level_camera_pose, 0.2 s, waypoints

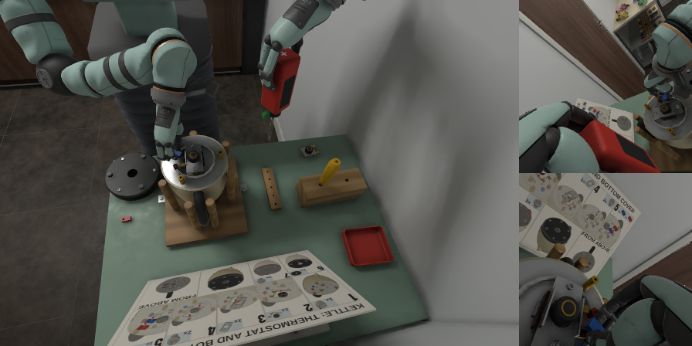R -152 480 321, 0 100 0, -26 0 -96, 7, tips 13 30 104, 17 49 105, 3 49 105. L 54 272 347, 0 100 0, 69 0 72, 36, tips 10 -14 104, 17 -62 105, 4 -63 105. Base. Camera 693, 7 87 50, 100 -8 0
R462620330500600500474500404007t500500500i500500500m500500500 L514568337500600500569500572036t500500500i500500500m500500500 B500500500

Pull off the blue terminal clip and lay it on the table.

R462620330500600500474500404000t500517494i500489496m501495498 L514568337500600500569500572021t504466489i499521493m500513496
